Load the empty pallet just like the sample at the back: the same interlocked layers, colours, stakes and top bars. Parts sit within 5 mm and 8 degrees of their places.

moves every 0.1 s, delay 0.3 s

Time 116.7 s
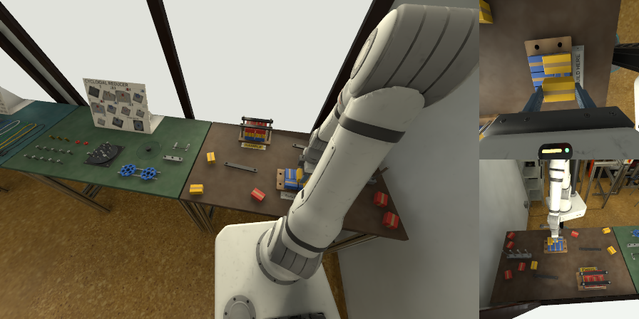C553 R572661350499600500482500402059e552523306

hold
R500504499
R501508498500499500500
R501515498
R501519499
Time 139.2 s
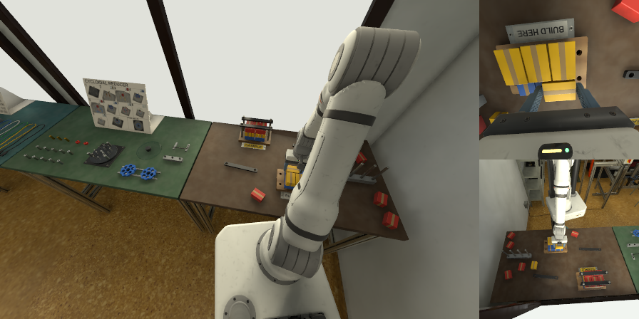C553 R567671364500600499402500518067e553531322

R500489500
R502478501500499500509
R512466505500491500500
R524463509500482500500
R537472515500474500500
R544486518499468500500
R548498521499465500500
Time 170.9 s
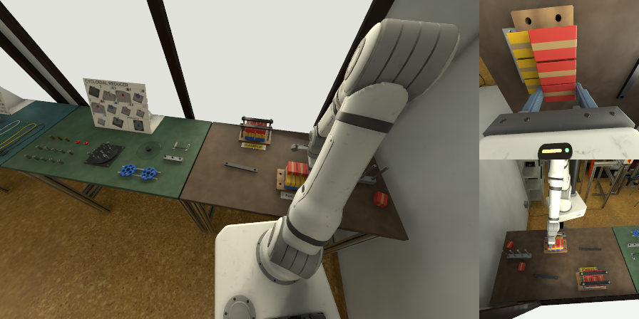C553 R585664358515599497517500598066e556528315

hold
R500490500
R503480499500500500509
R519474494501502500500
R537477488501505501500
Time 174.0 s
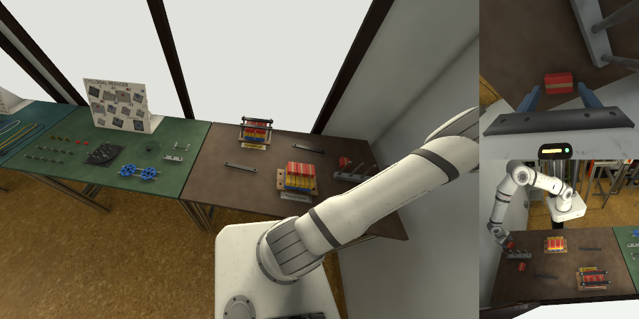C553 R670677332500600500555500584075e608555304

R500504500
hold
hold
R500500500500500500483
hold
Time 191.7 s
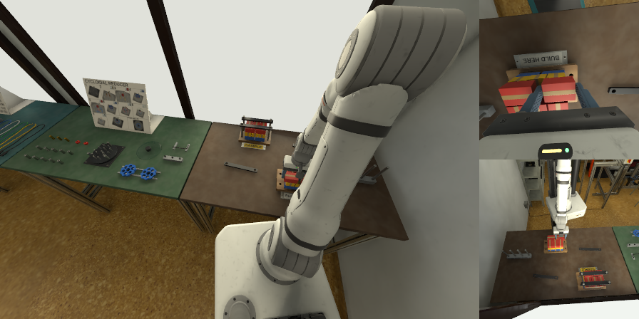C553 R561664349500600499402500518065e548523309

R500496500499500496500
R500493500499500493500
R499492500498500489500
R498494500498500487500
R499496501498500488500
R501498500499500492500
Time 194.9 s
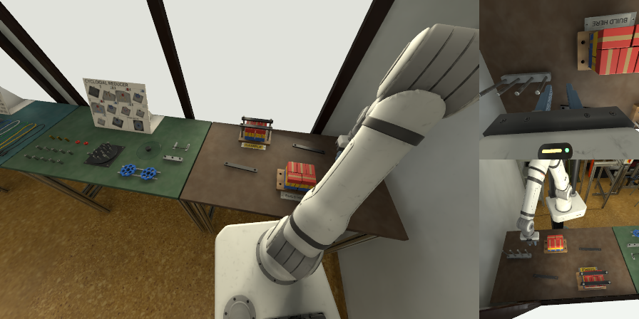C553 R618646362504600499402504517028e569529309

R505504501
hold
hold
hold
hold
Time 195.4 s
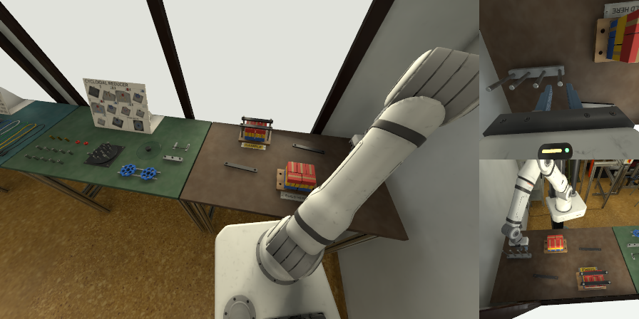C553 R632650365499600499401499517028e579536314

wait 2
R498505500
R497510499
R497516499
R499519499500500500492
R500517500
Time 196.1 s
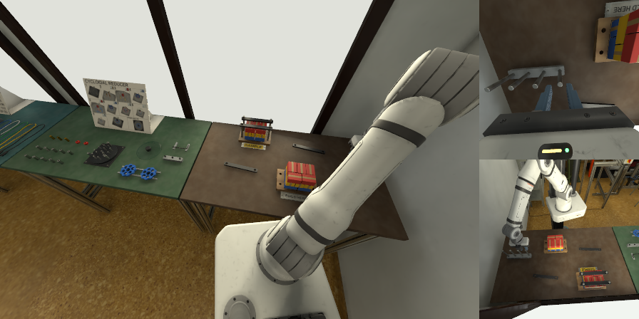C553 R631651366500600499401500517028e579536314

R500512500
R500505500
hold
hold
R500500500500500500486
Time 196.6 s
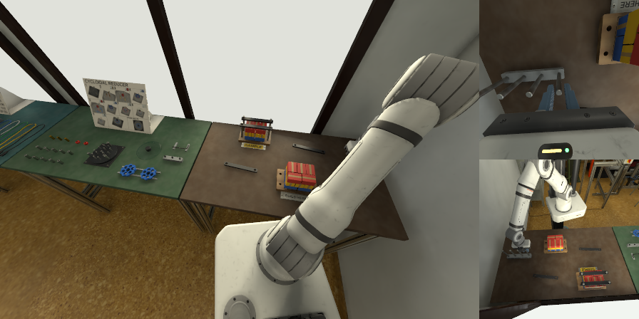C553 R631659365500600499401500517020e581539316

hold
hold
hold
hold
hold
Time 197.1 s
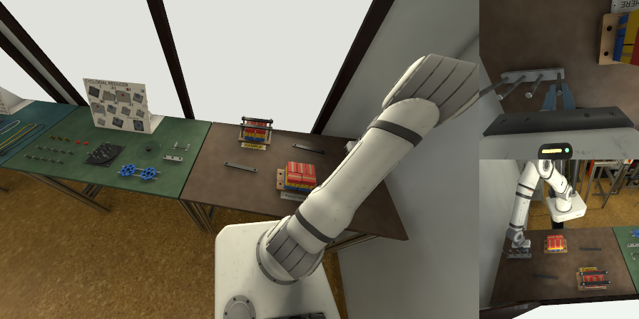C553 R631659365500600499401500517011e581539317

R500492500
R500484500
R501475500
R498471502
R483472513
R465477525
R451485531
R444492531
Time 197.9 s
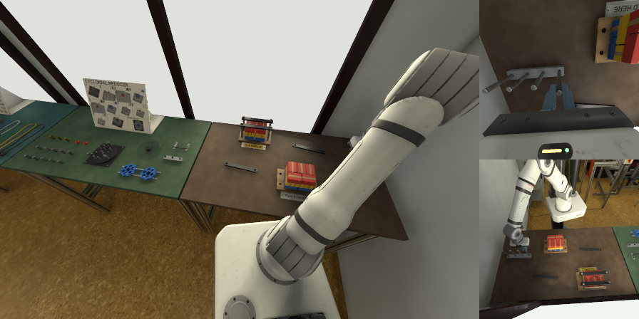C553 R631650366500600499401500517011e578536314

R440497527
R438499523
R436501518
R435501513
R434502507
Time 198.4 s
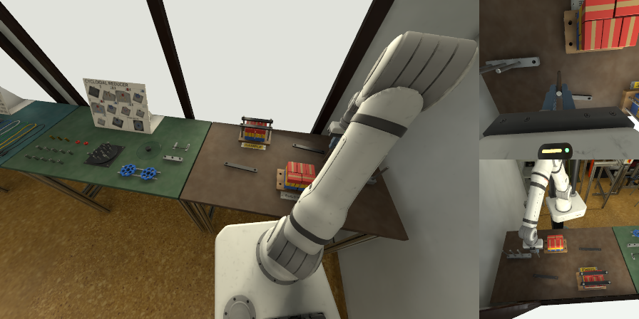C553 R607643379500600499401501517011e565531316

R434503502
R436506491
R441508480
R456510465
R474512458
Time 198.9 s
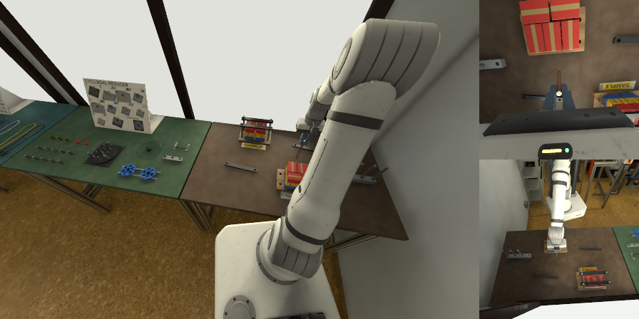C553 R573644385501600499401501517011e550528317

R490511464
R499509477
R501506490
R501504496
hold
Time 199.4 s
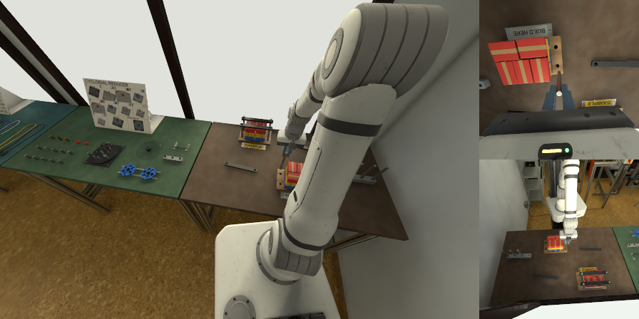C553 R554649369500600499401500517011e542523308

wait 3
R500500500
hold
hold
R501502499
R501505499501500501500
R501505499
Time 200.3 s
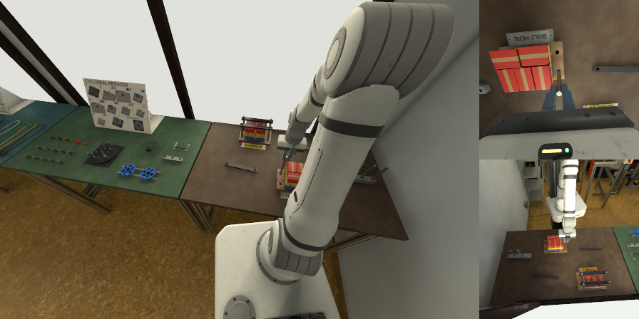C553 R555651366500600499402500517011e543522308

R500504500500500500500
R500504500
R500505500
R500507500
R500509500
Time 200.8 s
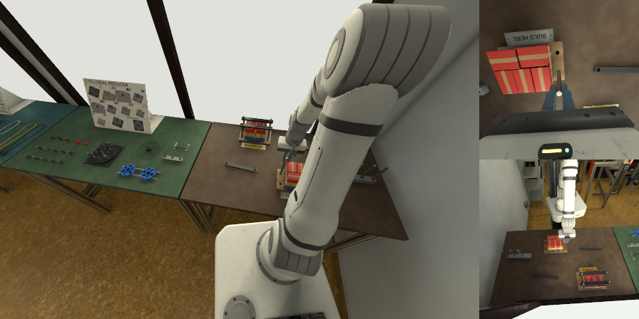C553 R555653366500600499402500517011e543523309

R500509500
R500508500
R500506499
hold
R500501500
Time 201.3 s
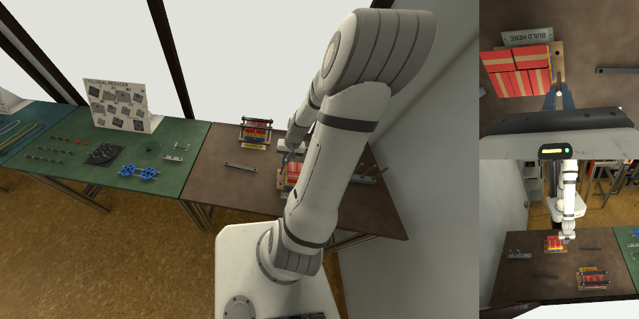C553 R555658366500600499402500517011e544524312

hold
hold
hold
R500500500500500500515
R500500500500500500510
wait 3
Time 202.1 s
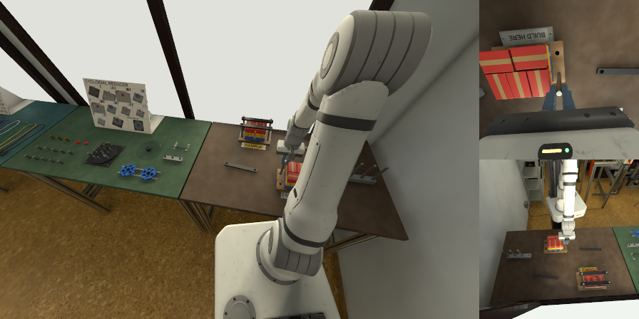C553 R555659366500600499402500517011e544525313

hold
R500494500
R500484500
R505470500
R512458499
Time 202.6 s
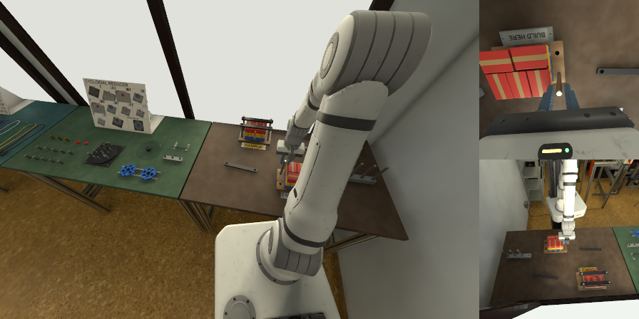C553 R555659366500600499402500517021e544525313

R528460499500500500507
R548475498
R563490498
R568498497
R567501496
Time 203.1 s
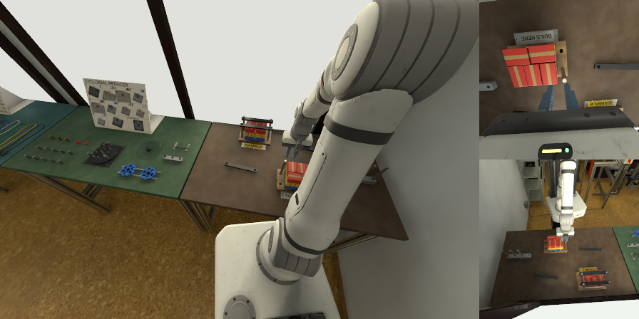C553 R560644366500600500401500517021e544520302

R567502496
R568504497
R568506497
R567507497
R567508497
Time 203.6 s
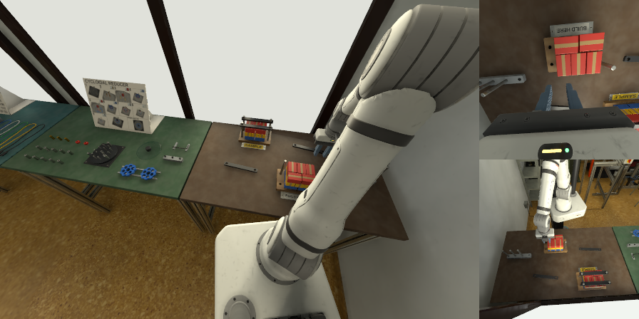C553 R593641365499600500401499517028e556523304

R566510497
R564512497
R553513497500501499500
R537512498
R521509499
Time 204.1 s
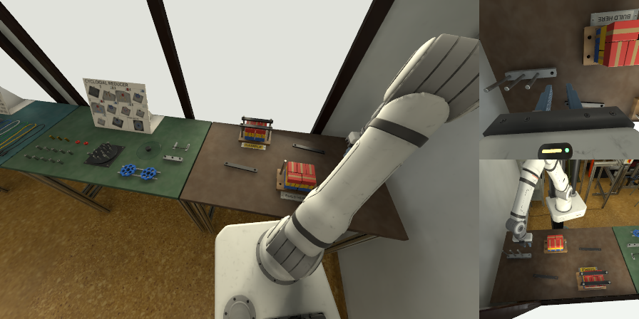C553 R627644363499600500401499517028e575532310

R509506500
R504504500
hold
hold
hold
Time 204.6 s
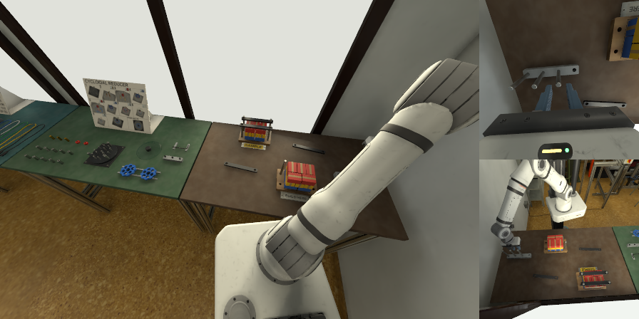C553 R644649363499600500402499518028e585540313

R500505500
R500512500
R500518500
R501520500500500500492
R500517500
R500511500
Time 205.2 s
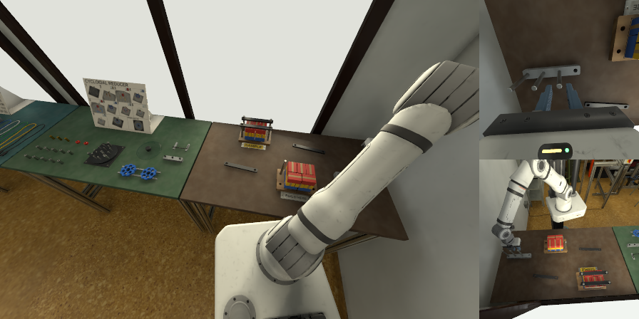C553 R645652363499600500402499518028e587541314

R500505500
hold
hold
R500499500500500500487
hold
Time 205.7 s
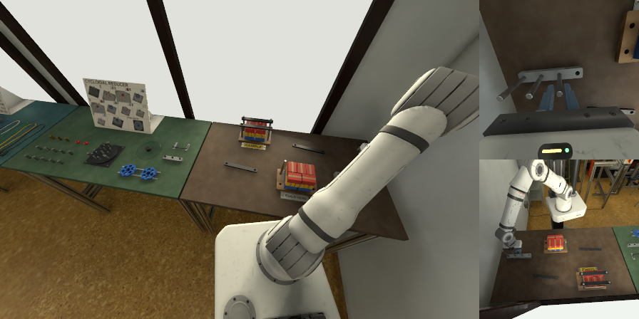C553 R645659363499600499402499518020e589544316

hold
R500500500
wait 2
R500492500
R500484500
R500476500
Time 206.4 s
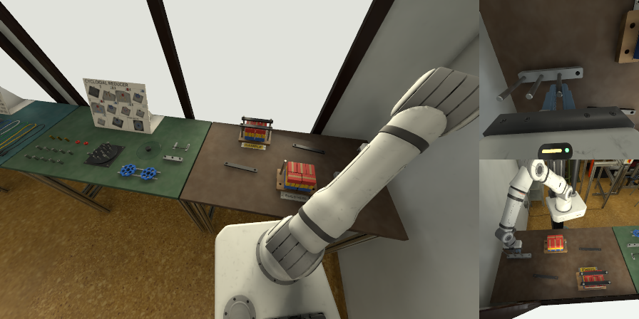C553 R645659363499600499402499518011e589544316

R496472500
R481468499
R462468497
R446477496
R438490496
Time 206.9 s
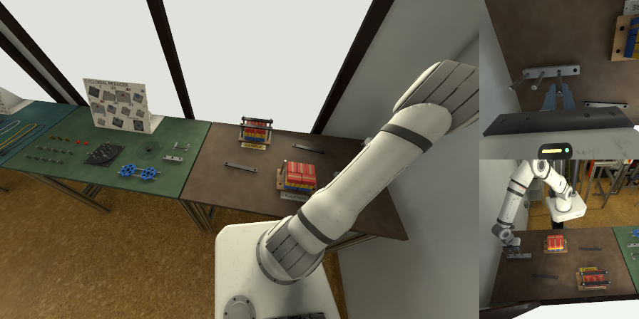C553 R644649363499600500402499518011e586540314

R435503496
R436509496
R441514496
R449517497
R465516498
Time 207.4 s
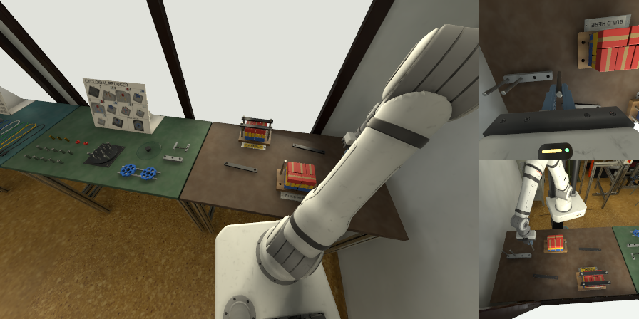C553 R615643361500600499402500518011e568528307

R480512499
R492508499
R497505500
hold
hold
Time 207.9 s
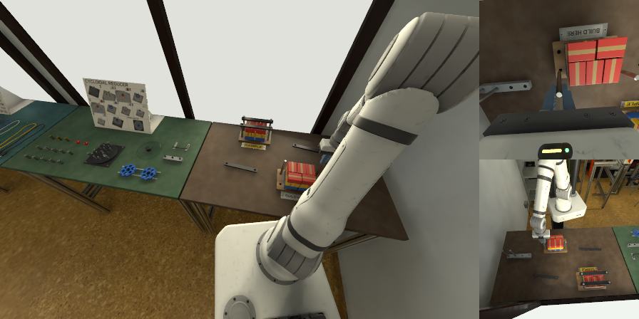C553 R596650359500600499402500518011e560525306

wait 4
R499504498
R498507497
R499507498
R500505500
R500504500
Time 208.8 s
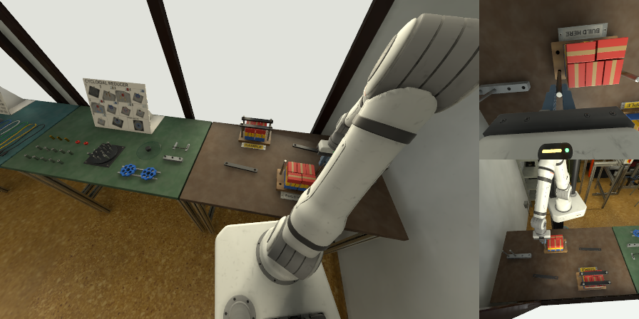C553 R595652359499600499402500518011e560525307

R500504500
R499506500
R500508500
R500509499
R500508499
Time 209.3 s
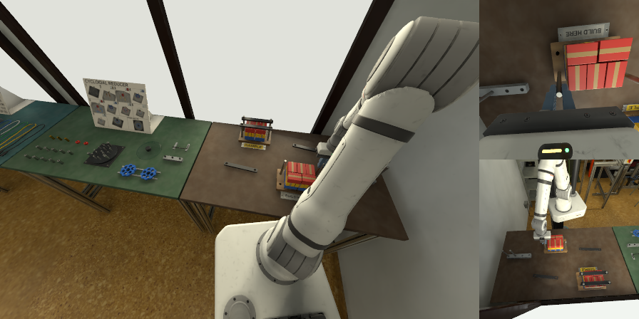C553 R595655359499600499402500518011e561526309

R500506500
R500503500
hold
hold
R500500500500500500514
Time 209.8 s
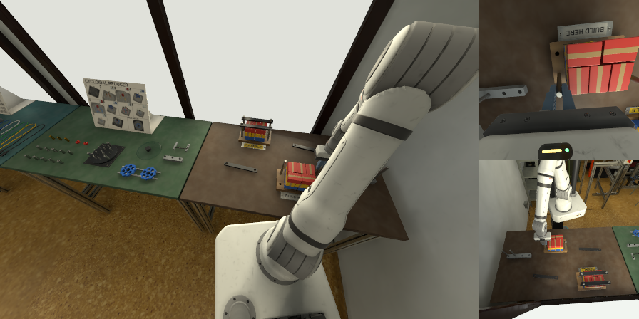C553 R595659359499600499402500518011e562528311

R500500500500500500510
hold
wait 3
R500498500
R500489500
R501477500
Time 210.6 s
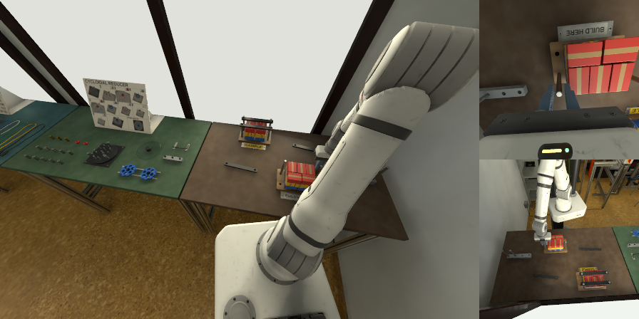C553 R595659359499600499402500518021e563528311

R508463500
R519456500500500500507
R539467500
R557484501
R568498502
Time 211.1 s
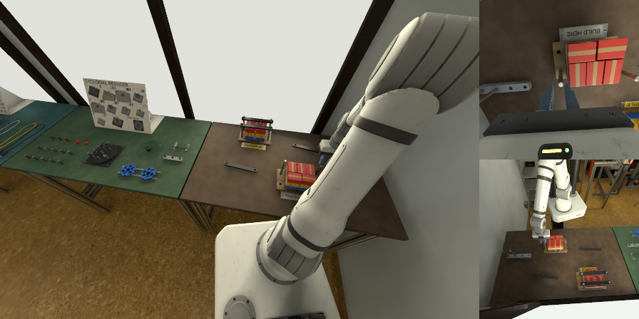C553 R597648359500600500402500518021e560525306

R570504501
R568507500
R568509501
R566512502
R561515501
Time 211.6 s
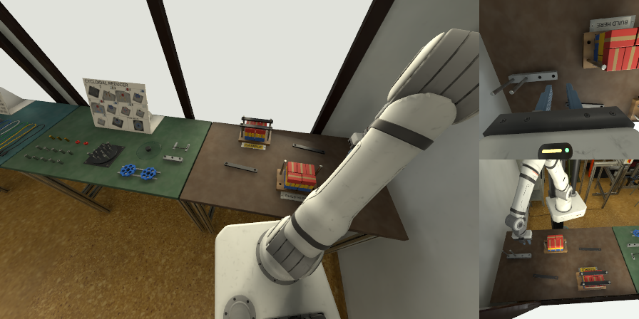C553 R627642359499600500402499518028e571529306

R546515500
R530514500
R514510501
R505506500
R501503500
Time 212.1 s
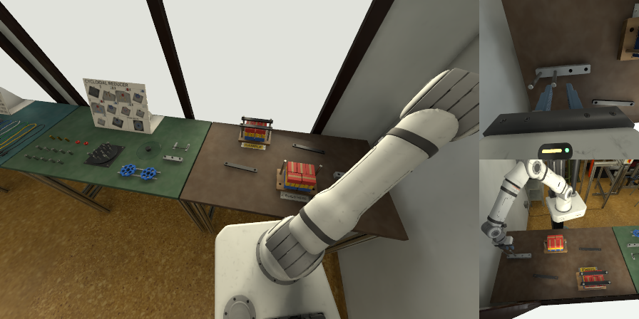C553 R656648360499600500402499518028e590543312

hold
hold
hold
R499504500
R499509500
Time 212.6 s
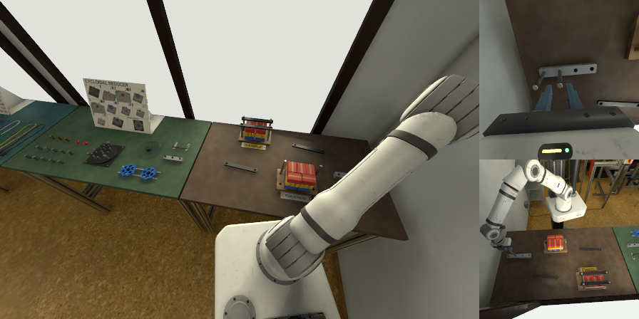C553 R659651360499600500402499518028e594546313

R499516500
R499519500500499500492
R500517500
R500511500500500500500
R500505500
hold
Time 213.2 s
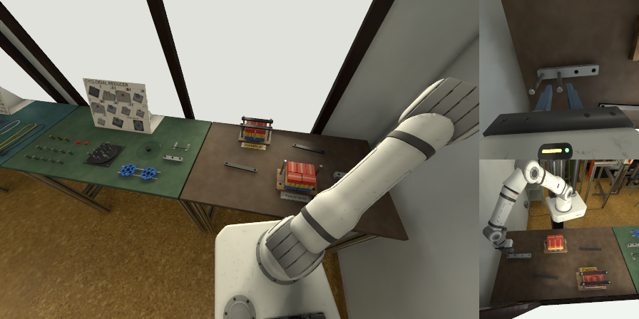C553 R658656360499600500402499517026e595548314

hold
R500500500500500500487
hold
hold
hold
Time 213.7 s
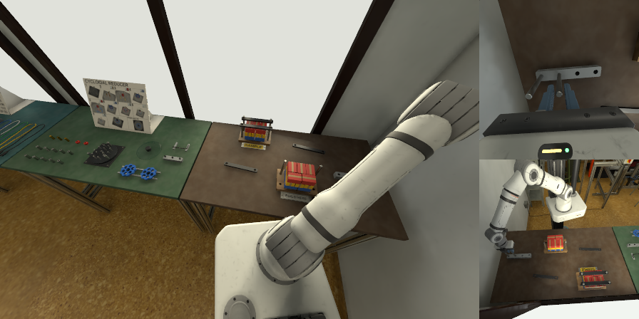C553 R658659360499600500402499517020e596549315

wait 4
R500491500
R500482500
R500471500
R500463500
R501448501
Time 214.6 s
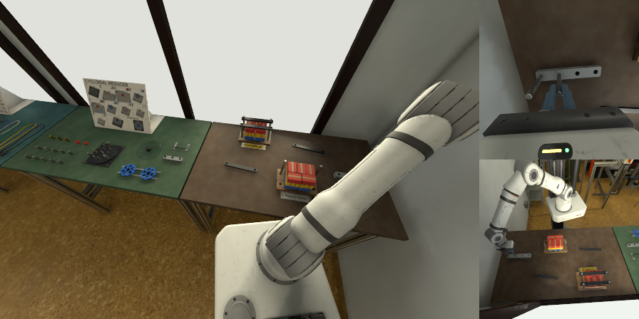C553 R658658360499600500402499517011e596549315

R499437500
R492435496
R482442490
R464462480
R447481472
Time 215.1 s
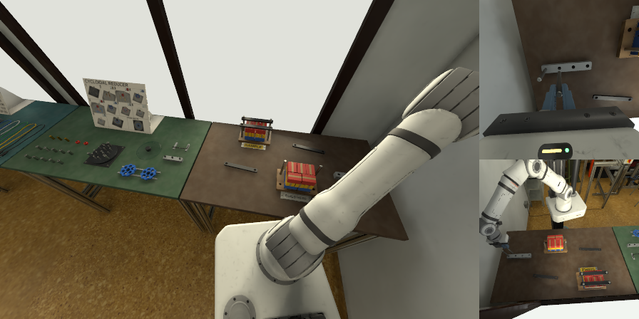C553 R658636360499600500402500517011e589541310

R437495468
R435499469
R434502471
R433504472
R433506474
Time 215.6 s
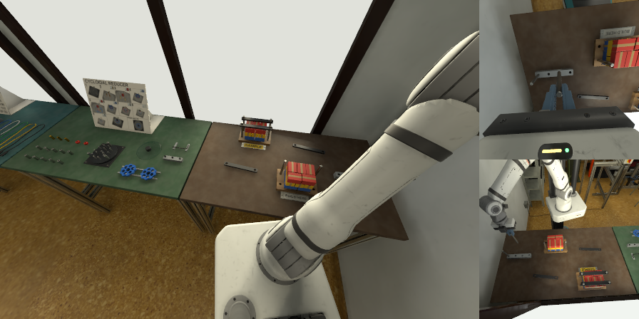C553 R638619350500600500402500517011e570525298

R433507476
R432508479
R431510482
R430512486
R430515490
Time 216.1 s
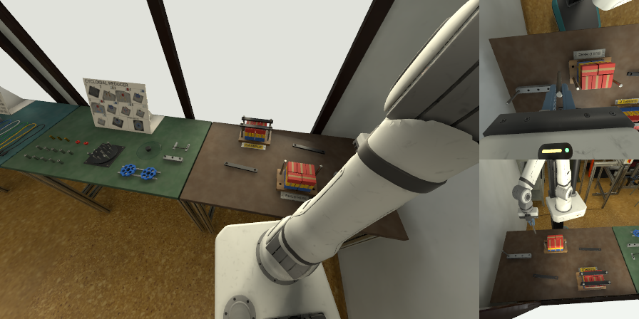C553 R604621336500600500402500517011e546516281

R431518497
R433522504
R440527518
R451533531
R472537543
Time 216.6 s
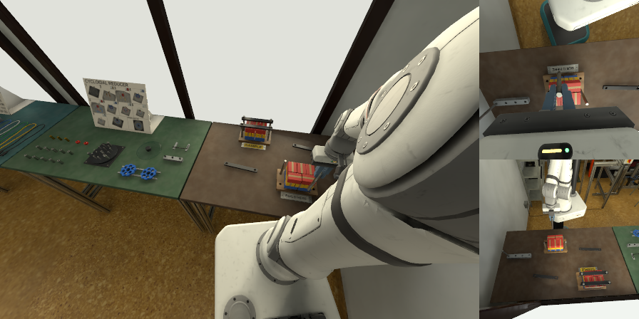C553 R569628329501600499402501518011e532516264

R493537548
R505529539
R508520525
R506511512
R503506505
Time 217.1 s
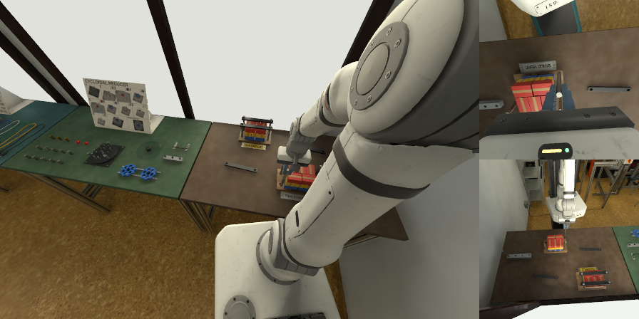C553 R550644344500600498402500517011e538516284

R501503502
hold
hold
hold
hold
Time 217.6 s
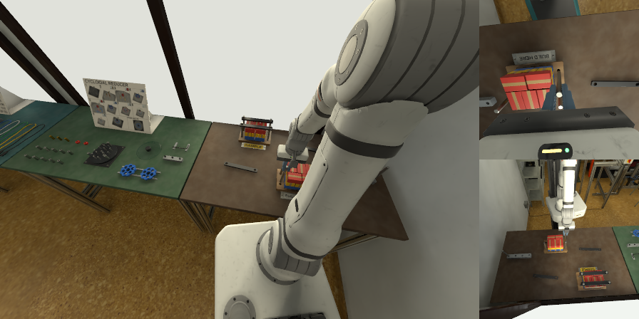C553 R552650351500600499402500518011e540519296

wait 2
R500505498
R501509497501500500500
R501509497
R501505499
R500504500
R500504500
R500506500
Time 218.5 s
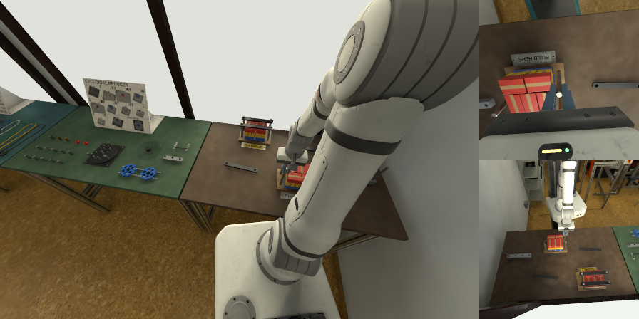C553 R552653350500600500402500517011e541519298

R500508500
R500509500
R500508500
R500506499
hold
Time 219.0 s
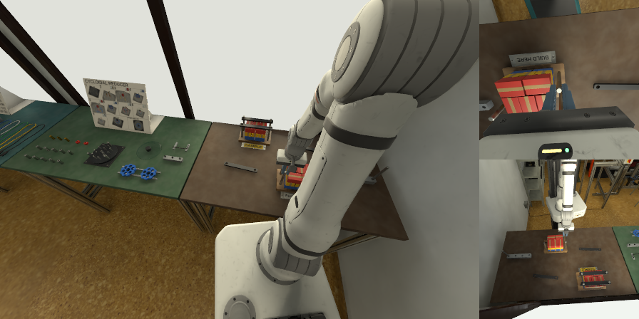C553 R552656350500600500402500517011e542520301

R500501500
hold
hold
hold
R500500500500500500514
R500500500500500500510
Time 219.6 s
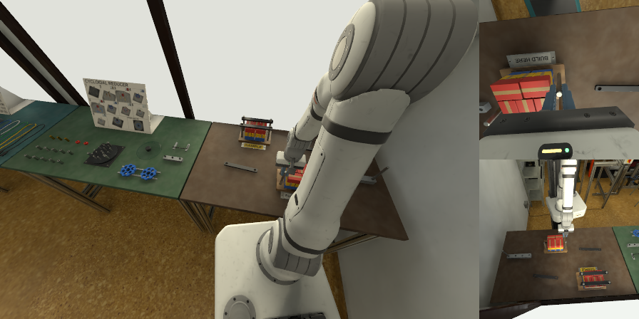C553 R552659350500600500402500518011e542521303

hold
hold
R500494499
R500483499
R504468500
R510453501
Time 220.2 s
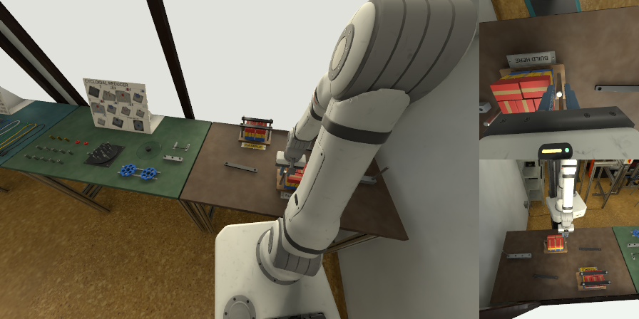C553 R552659350500600500402500518021e542521303

R526454502500500500507
R547468502
R563484504
R569493505
R570498504
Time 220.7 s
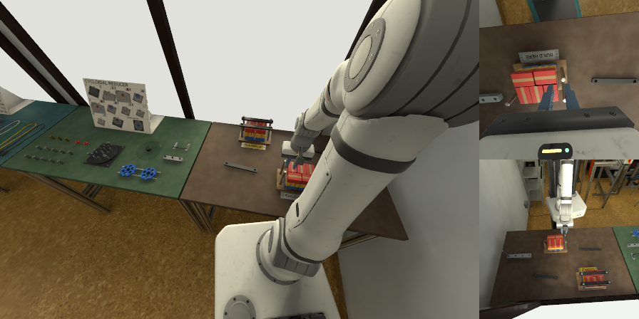C553 R557642351500600500402500517021e540517288

R570501503
R570503503
R570505504
R570506504
R570507504
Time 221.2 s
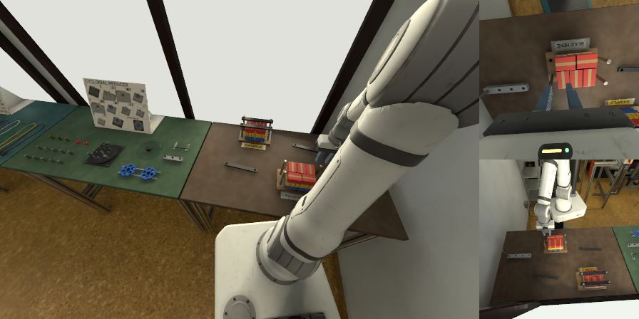C553 R590637353499600500402499517028e551519294

R570509504499500499500
R570510504
R570511504
R569512503
R568514503
